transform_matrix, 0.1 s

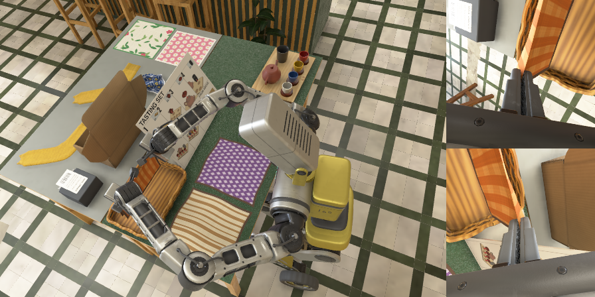R 583 24 206, 55 -10 -83, 82 -14 56, 2. L 620 227 205, 55 -10 -83, -82 14 -55, 3. Base. Camera 75 499 1186, 21 -48 -85, -96 -26 -10
right matrix: 0.174 0.816 0.552 0.583 0.985 -0.143 -0.099 0.024 -0.002 0.560 -0.828 0.206; gripper: 0.002
left matrix: -0.174 -0.820 0.545 0.620 -0.985 0.145 -0.095 0.227 -0.001 -0.554 -0.833 0.205; gripper: 0.003
base: 0.000 0.000 0.000

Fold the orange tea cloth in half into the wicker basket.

right matrix: 0.174 0.772 0.611 0.611 0.985 -0.134 -0.111 0.021 -0.004 0.621 -0.784 0.205; gripper: 0.000
left matrix: -0.173 -0.773 0.610 0.647 -0.985 0.139 -0.103 0.223 -0.005 -0.619 -0.786 0.204; gripper: 0.002
